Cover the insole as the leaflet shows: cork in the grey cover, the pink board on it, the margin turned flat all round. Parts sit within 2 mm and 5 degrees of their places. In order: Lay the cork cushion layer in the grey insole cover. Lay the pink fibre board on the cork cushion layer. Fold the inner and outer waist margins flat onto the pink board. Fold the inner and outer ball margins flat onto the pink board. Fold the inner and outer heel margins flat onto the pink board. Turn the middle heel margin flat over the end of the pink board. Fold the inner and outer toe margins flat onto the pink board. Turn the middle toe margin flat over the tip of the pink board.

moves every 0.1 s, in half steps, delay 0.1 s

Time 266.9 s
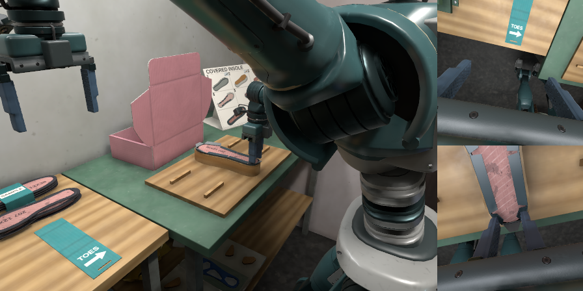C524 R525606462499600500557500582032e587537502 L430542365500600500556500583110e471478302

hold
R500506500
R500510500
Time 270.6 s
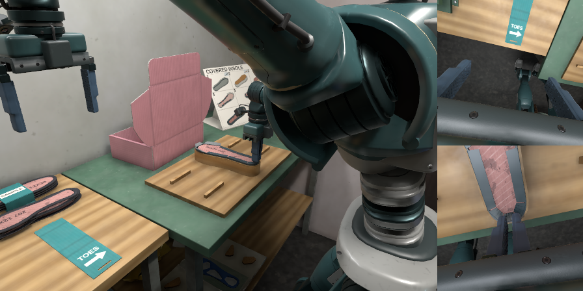C524 R524606462500600500557500582017e587537502 L430542365500600500556500583110e471478302

R453496532500500500540
R450500534500500500540
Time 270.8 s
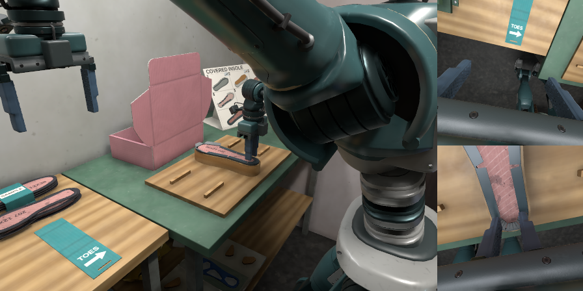C524 R519605466500600500557500582035e584537501 L430542365500600500556500583110e471478302

R450500534500500500540
R451498536500500500540e469492497
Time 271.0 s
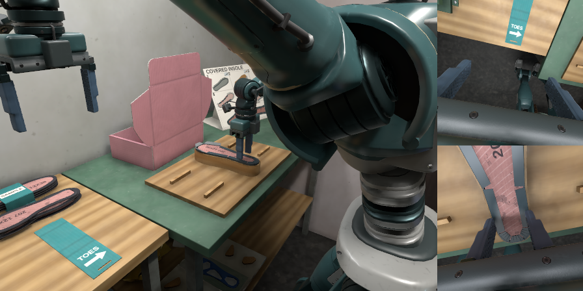C524 R513605469500600499557500582053e581537501 L430542365500600500556500583110e471478302

R451498536501500501540
R450500534501500501540
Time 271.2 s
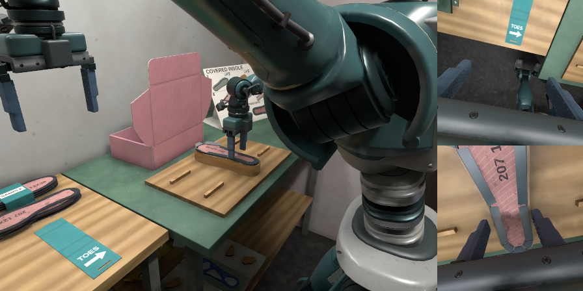C524 R508605473500600500557500582071e577536500 L430542365500600500556500583110e471477302

R450500534500500500532
R450498534
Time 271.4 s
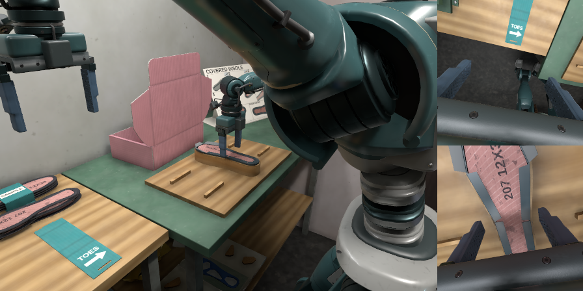C524 R504605476500600500557500582085e575537500 L430542365500600500556500583110e471478302

R450498534
R451500536
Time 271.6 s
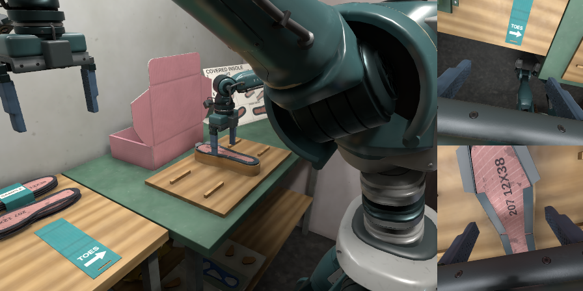C524 R497605481500600499557500582103e569537498 L430542365500600500556500583110e471478302

R451500536
R451500533
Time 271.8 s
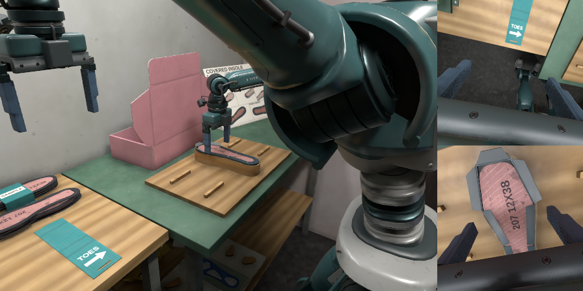C524 R491605484500600499557501582103e565537497 L430542365500600500556500583110e471478302

R455500532
R470510521
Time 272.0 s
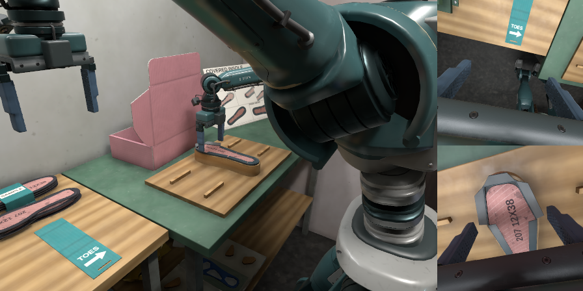C524 R486605488500600499557500582103e560537495 L430542365500600500556500583110e471478302

R487518510
R497520503
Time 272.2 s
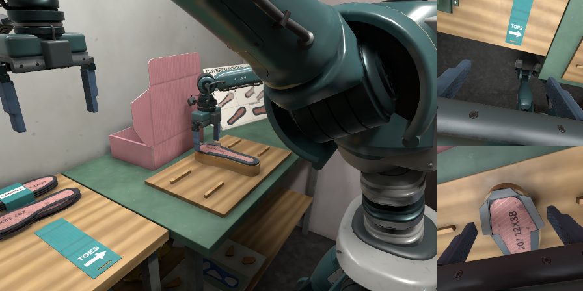C524 R485606489500600499557501582103e559537494 L430542365500600500556500583110e471478302

R500516500501498501490
hold
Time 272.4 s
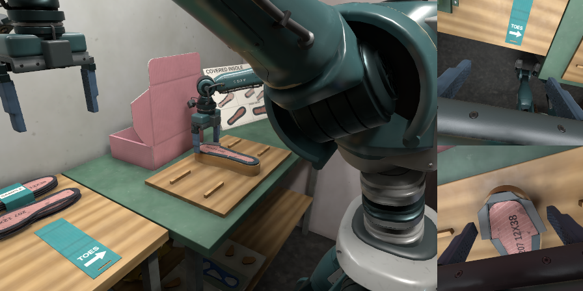C524 R484608489500600499556500583098e558539493 L430542365500600500556500583110e471478302

R500498500500500500489
R500494500
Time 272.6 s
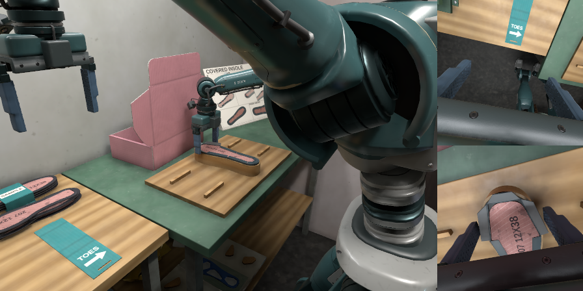C524 R484609489500600500556500583090e558539493 L430542365500600500556500583110e471478302

R500494500500500500493
R499492501500500500494
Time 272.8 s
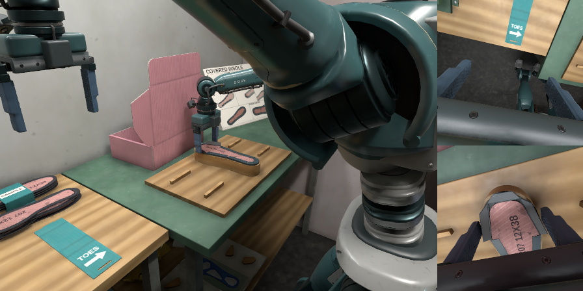C524 R485608489500600499556500583080e558538493 L430542365500600500556500583110e471478302

R500492500500500500494
R500494500
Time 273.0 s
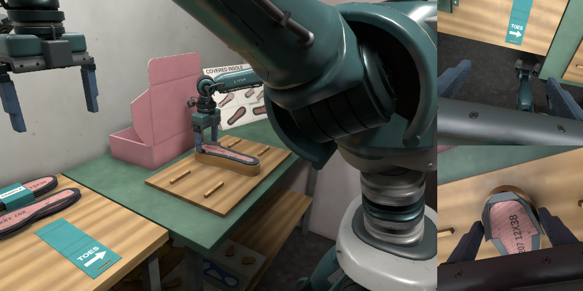C524 R484607489500600499556500583081e558538493 L430542365500600500556500583110e471478302

R500496500
R500498500
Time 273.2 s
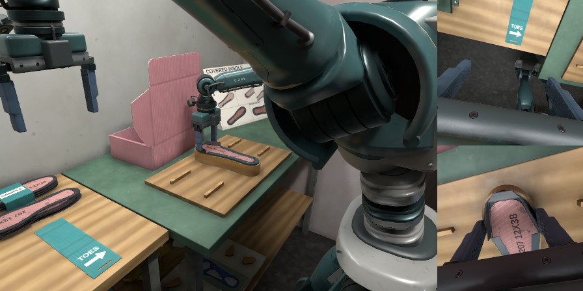C524 R484606489500600500556500583074e558538494 L430542365500600500556500583110e471478302

R500500500500500500474
R500500500
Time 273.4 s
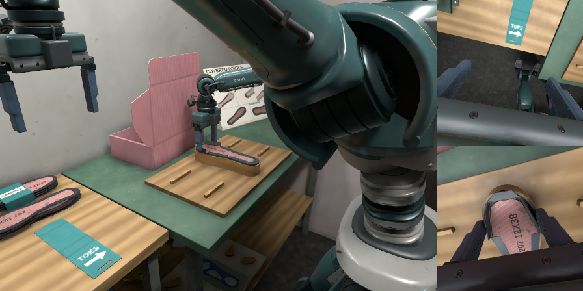C524 R484606489500600500556500583065e559538494 L430542365500600500556500583110e471478302

hold
hold
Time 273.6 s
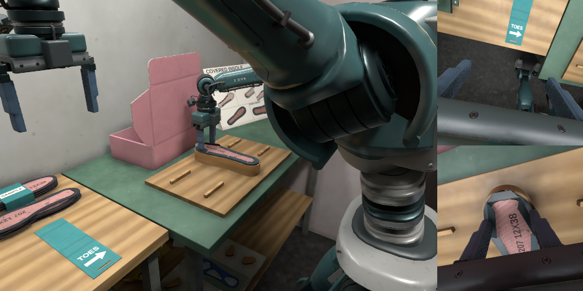C524 R484606489500600500556500583052e559538494 L430542365500600500556500583110e471478302

hold
R500504500
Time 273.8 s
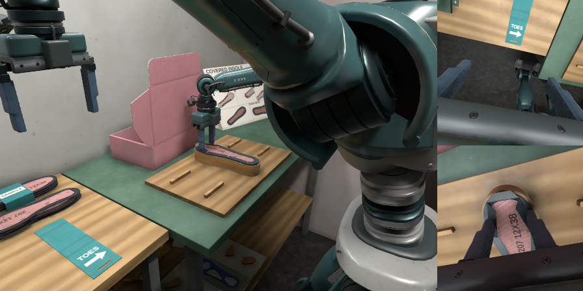C524 R484606489500600500556500583048e559538494 L430542365500600500556500583110e471478302

R500510500
R500512500
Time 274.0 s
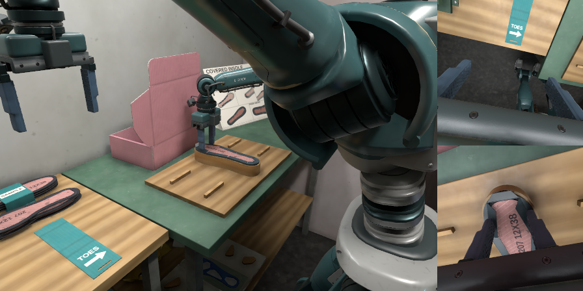C524 R484607489500600499556500583048e558538493 L430542365500600500556500583110e471478302

R500510500
hold
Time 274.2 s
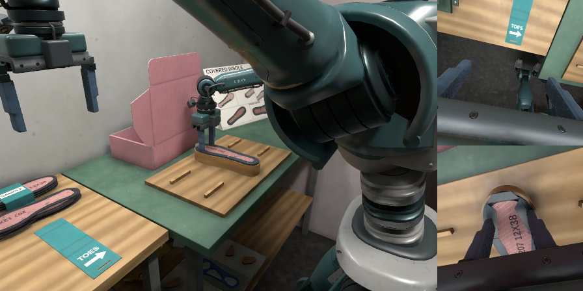C524 R484608489500600500556501583048e558538493 L430542365500600500556500583110e471478302

hold
R500500500
R499492501500502500460
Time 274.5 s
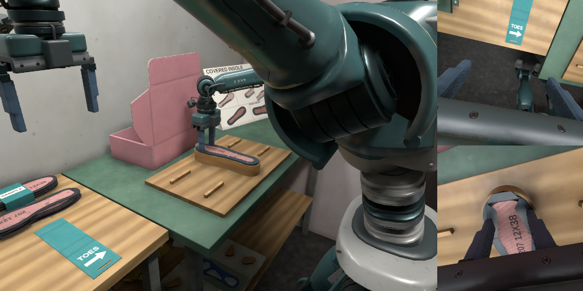C524 R484607489500600500556500583048e558538493 L430542365500600500556500583110e471478302

R493488507503502503460
R486486511504502504460
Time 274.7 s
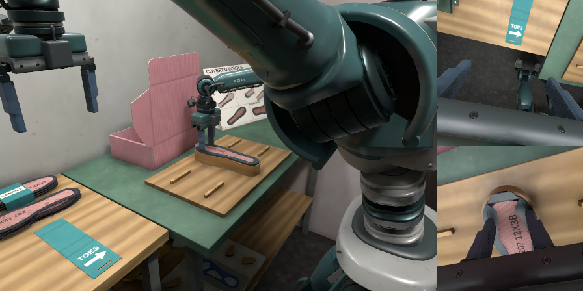C524 R484606489499600500557500582036e558538494 L430542365500600500556500583110e471478302

R478490515505504509464
R473496521507504510500
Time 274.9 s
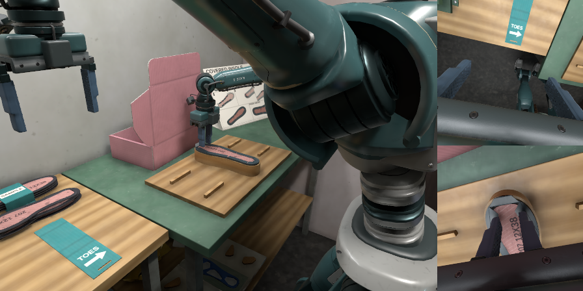C524 R481605491496600502558500582018e558537493 L430542365500600500556500583110e471478302

R470498523507504510500
R468498522507504510500
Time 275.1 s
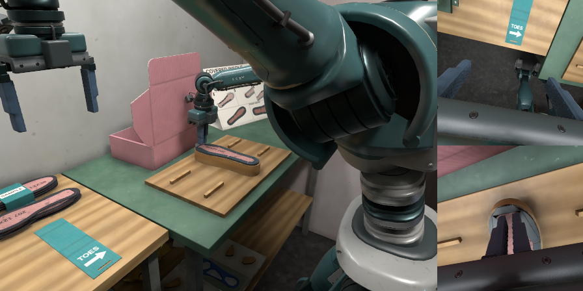C524 R479605493494600504559500581004e557537493 L430542365500600500556500583110e471478302

R471498522508506509500
R474500519508506509500
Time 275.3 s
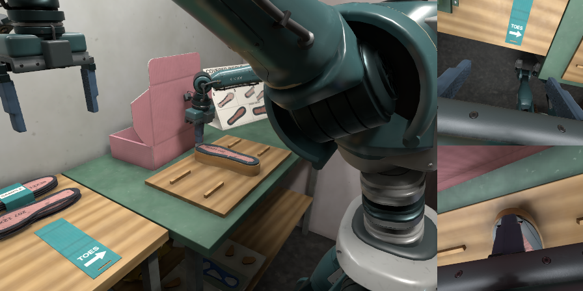C524 R475605496489599508561500579000e555537492 L430542365500600500556500583110e471478302

R483508514
R491516505501500504500
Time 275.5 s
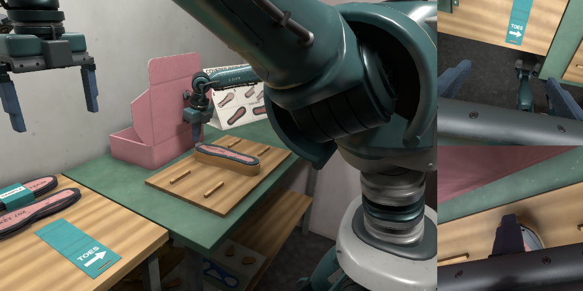C524 R473605497487599510562500579000e554537491 L430542365500600500556500583110e471478302

R499518501
R503514500
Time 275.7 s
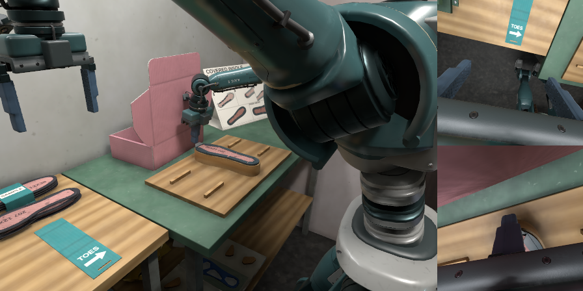C524 R472607497486599510562501579000e554538491 L430542365500600500556500583110e471478302

R507504496
R513492490
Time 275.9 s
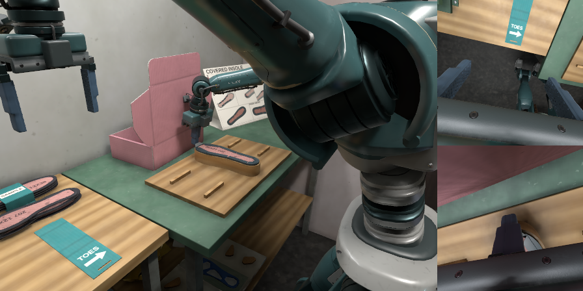C524 R473608497486599510562501579000e555539491 L430542365500600500556500583110e471478302

R516488488
R516490488
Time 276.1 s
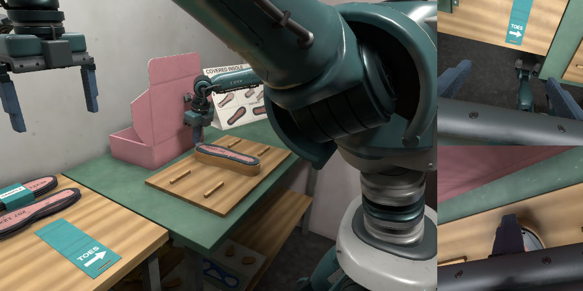C524 R475606496486598510562501579000e557538493 L430542365500600500556500583110e471478302

R517496486
R516498485
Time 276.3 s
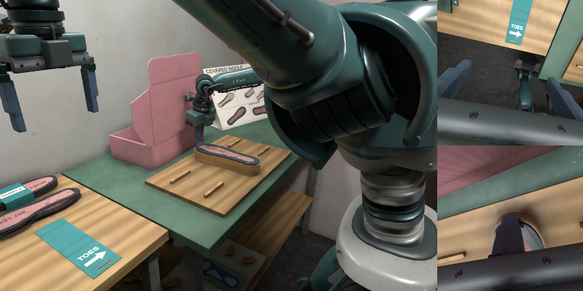C524 R477606494486598510562501579000e558538494 L430542365500600500556500583110e471478302

R510504490
R504510496
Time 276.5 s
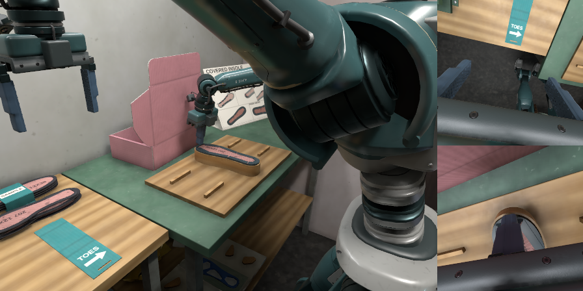C524 R478606493486599510562501579000e559538494 L430542365500600500556500583110e471478302

R500512500
R500510500
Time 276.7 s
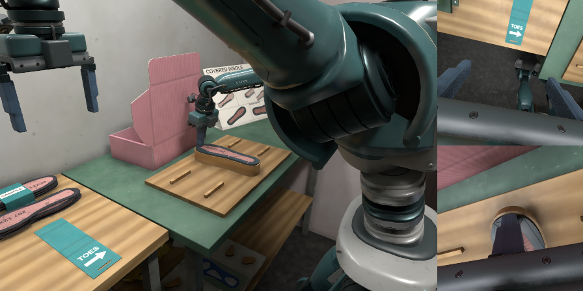C524 R478607493486599510562501579000e559538494 L430542365500600500556500583110e471478302

R500508500
hold
hold
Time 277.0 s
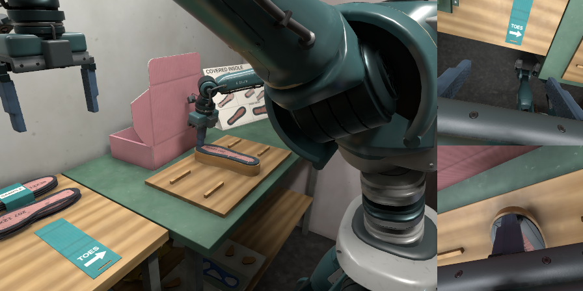C524 R478607493486598510562501579000e559538494 L430542365500600500556500583110e471478302

R500498500
R503486500
R509466497
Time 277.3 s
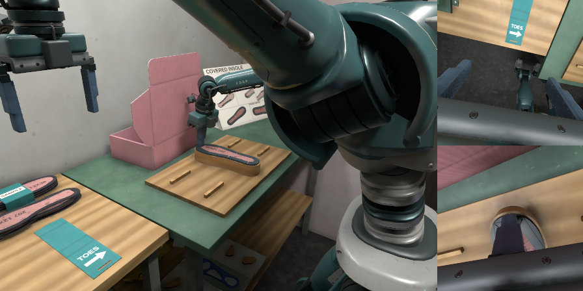C524 R478606493486599510562501579000e560538494 L430542366500600500556500583110e471478302

R521450491499500499540
R544446480499500496540
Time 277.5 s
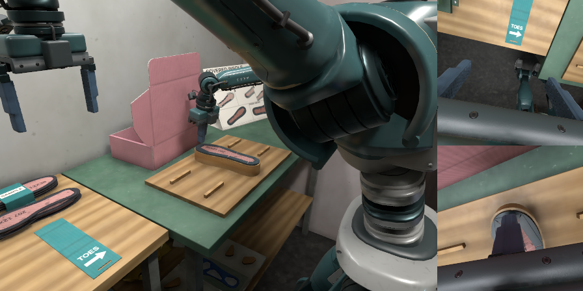C524 R480601492487599510562501579000e562535496 L430542365500600500556500583110e471478302

R564446472497498494540
R577450468494498494540
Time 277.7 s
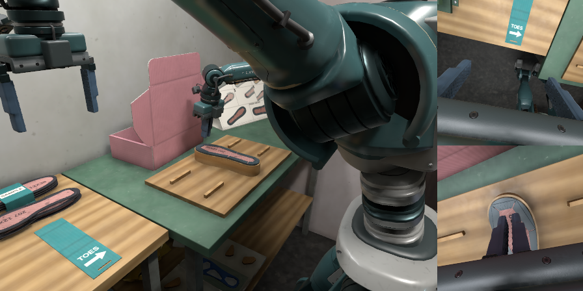C524 R487595489488599509561500579016e567533498 L430542365500600500556500583110e471478302

R581450466494498494540
R581450464496496493540
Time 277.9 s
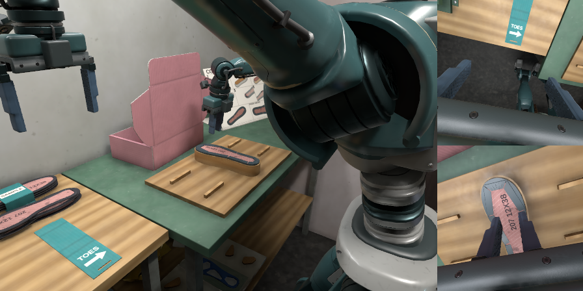C524 R496590486490599507561501580034e574530501 L430542365500600500556500583110e471478302

R580448465496496493540
R580450465494498494540
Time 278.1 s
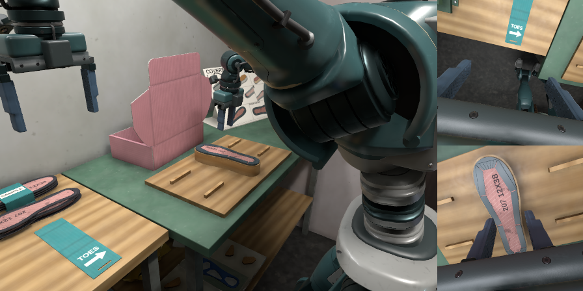C524 R505584482492599506559500581052e581528502 L430542365500600500556500583110e471478302

R580450465493498493540
R581450464495498491540
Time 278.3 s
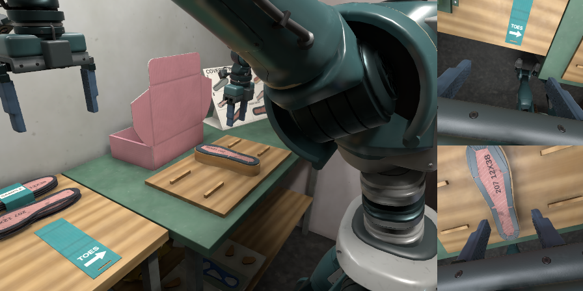C524 R514578479494600504559500581070e587526503 L430542365500600500556500583110e471478302

R581450464496498493540e555472503
R580450465494496494500
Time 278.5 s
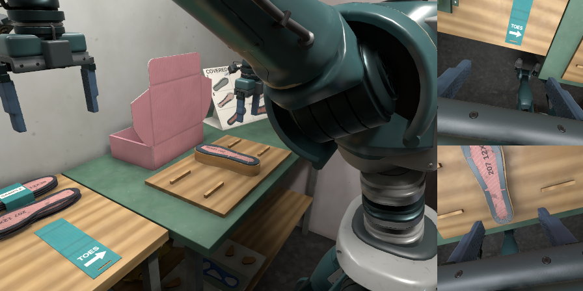C524 R520574476496600503558500581084e590525504 L430542365500600500556500583110e471478302

R576452466494498494500
R559462474496498493500
